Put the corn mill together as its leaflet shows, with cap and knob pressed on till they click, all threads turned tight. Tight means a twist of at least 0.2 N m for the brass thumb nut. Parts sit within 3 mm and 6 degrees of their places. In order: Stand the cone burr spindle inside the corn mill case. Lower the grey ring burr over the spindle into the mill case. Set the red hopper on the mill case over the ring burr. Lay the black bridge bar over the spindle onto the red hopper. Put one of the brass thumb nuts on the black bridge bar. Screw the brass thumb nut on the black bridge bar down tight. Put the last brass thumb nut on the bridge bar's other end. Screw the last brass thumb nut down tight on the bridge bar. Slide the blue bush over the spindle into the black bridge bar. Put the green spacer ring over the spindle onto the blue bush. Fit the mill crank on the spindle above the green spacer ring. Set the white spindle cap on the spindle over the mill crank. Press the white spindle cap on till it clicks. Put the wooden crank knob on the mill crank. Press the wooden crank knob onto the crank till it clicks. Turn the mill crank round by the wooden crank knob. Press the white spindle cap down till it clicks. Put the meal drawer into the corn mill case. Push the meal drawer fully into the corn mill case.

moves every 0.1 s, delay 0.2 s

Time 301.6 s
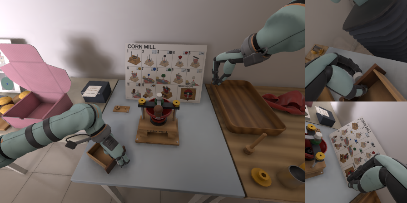C543 R547557334500600500459500591002t511531605i520545606m505547606e607504259 L465618299500600500413500550026t512481604i520443605m505443605e385579274

Rt501491499i499511498 Lt500502500i500497500m500497500
Lt500508500i500492500m500492500
Lt500507500
Lt500505500
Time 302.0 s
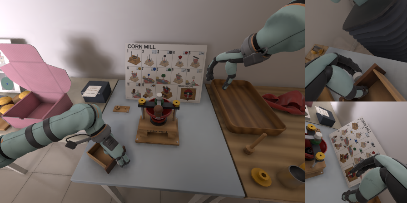C543 R547557334500600500459500591047t512509604i520568606m505569605e607504259 L465618299500600500413500550031t512483604i520440605m505439605e385579274

Rt501501500
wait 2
L500498499
L500497499
L500491499
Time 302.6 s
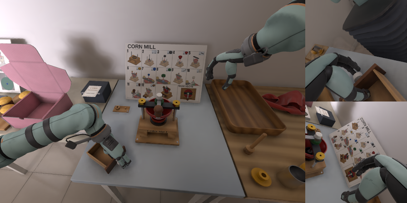C543 R547557334500600500459500591047t513510604i520569606m505569605e607504259 L465618299500600500413500550043t512489604i520433605m505433605e385579274

L500481499
R493498496500498500500 L499475501500498500500
R479498490500495500500 L498474505500494500500
R465498484500492500500 L495474510500489500500
